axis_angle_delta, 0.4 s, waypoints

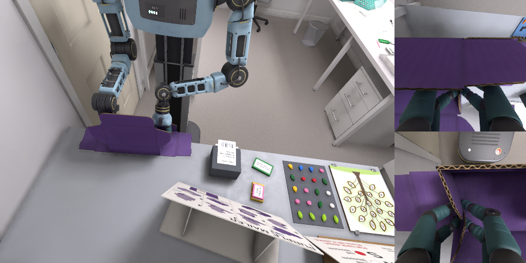R 380 -184 800, 2 0 -100, -5 100 0, 0, tips 18 -6 130, 19 7 131, -19 8 128, -19 -5 129. L 367 8 805, 49 3 -87, -6 100 0, 0, tips 18 4 129, 19 -5 129, -19 -7 130, -19 6 130. Base. Camera 860 129 1582, -59 4 -81, -8 99 10

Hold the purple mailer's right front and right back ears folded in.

right position: -0.4 0.0 -1.3; rotation: 0.02 0.99 0.15 1.3; thumb: 0.1 2.0 -1.2; index: 0.0 -3.1 -2.1; middle: 0.0 -2.7 -1.7; ring: 0.0 2.8 -1.9
left position: 0.1 0.2 -0.2; rotation: 0.86 0.50 -0.09 0.6; thumb: 0.0 0.1 0.0; index: 0.0 0.1 0.0; middle: 0.0 0.1 0.0; ring: 0.0 0.1 0.0
base: 0.0 0.0 0.0
